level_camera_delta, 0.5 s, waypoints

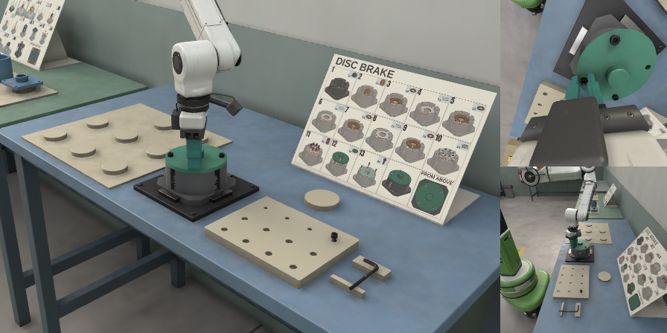R -106 544 1150, 0 100 0, 1 0 100, 17. Base. Camera 641, 1 43 90, 100 -3 0

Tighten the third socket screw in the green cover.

R500501500500405500500 B500500500
